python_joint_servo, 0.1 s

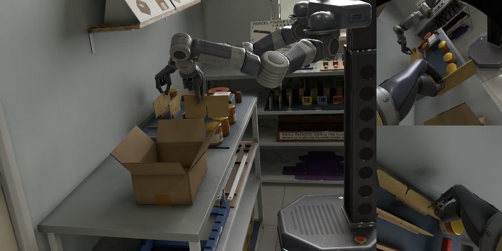R joints 15 72 -46 41 29 -67 26, 747 -215 100, 1 0 -100, 99 -17 0, 0, tips 14 39 124, 23 51 125, 6 51 125, -10 41 57, -22 41 52. L joints 46 89 -59 42 104 -114 -91, 534 350 220, 0 0 -100, 13 99 0, 0, tips 16 -39 124, 24 -52 126, 7 -51 125, -10 -43 55, -22 -42 50. Torso joints 481. Base. Camera 390 1889 668, 12 -94 -33, -99 -8 -11
right.servo_j([0.259, 1.258, -0.809, 0.713, 0.511, -1.169, 0.448])
right.gripper.move(0.000)
right.move_thumb(0.014, 0.039, 0.124)
right.move_index(0.023, 0.051, 0.125)
right.move_middle(0.006, 0.051, 0.125)
right.move_ring(-0.010, 0.041, 0.057)
right.move_little(-0.022, 0.041, 0.052)
left.servo_j([0.794, 1.548, -1.031, 0.726, 1.823, -1.994, -1.584])
left.gripper.move(0.000)
left.move_thumb(0.016, -0.039, 0.124)
left.move_index(0.024, -0.052, 0.126)
left.move_middle(0.007, -0.051, 0.125)
left.move_ring(-0.010, -0.043, 0.055)
left.move_little(-0.022, -0.042, 0.050)
torso.move(0.481)
base.move(0.000, 0.000, 0.000)

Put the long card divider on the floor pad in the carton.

right.servo_j([0.263, 1.339, -0.810, 0.720, 0.554, -1.245, 0.438])
right.move_thumb(0.018, 0.058, 0.116)
right.move_index(0.020, 0.040, 0.120)
right.move_middle(0.005, 0.043, 0.120)
right.move_ring(-0.011, 0.042, 0.057)
right.move_little(-0.021, 0.041, 0.051)
left.servo_j([0.794, 1.551, -1.030, 0.724, 1.824, -1.996, -1.583])
left.move_thumb(0.018, -0.059, 0.115)
left.move_index(0.021, -0.041, 0.122)
left.move_middle(0.005, -0.040, 0.120)
left.move_ring(-0.011, -0.044, 0.055)
torso.move(0.480)
